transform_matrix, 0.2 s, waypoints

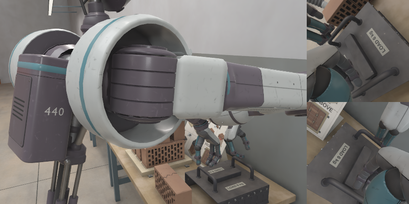R 589 51 207, -31 1 -95, 89 -35 -30, 35, tips 21 30 153, 30 86 155, 6 86 155. L 803 -25 207, 31 -44 -84, 89 -16 42, 36, tips 21 -30 153, 30 -86 154, 6 -86 154. Base. Camera -238 -533 752, 65 72 -25, 73 -68 -5
right matrix: 0.335 0.888 -0.315 0.589 0.937 -0.349 0.012 0.051 -0.099 -0.299 -0.949 0.207; gripper: 0.035; thumb: 0.021 0.030 0.153; index: 0.030 0.086 0.155; middle: 0.006 0.086 0.155
left matrix: 0.321 0.894 0.312 0.803 0.882 -0.163 -0.441 -0.025 -0.344 0.417 -0.841 0.207; gripper: 0.036; thumb: 0.021 -0.030 0.153; index: 0.030 -0.086 0.154; middle: 0.006 -0.086 0.154
base: 0.000 0.000 0.000

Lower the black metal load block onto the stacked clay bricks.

right matrix: 0.335 0.888 -0.315 0.592 0.937 -0.349 0.012 0.048 -0.099 -0.299 -0.949 0.196; thumb: 0.021 0.030 0.154; index: 0.030 0.085 0.155
left matrix: 0.321 0.894 0.313 0.801 0.882 -0.163 -0.441 -0.026 -0.344 0.418 -0.841 0.195
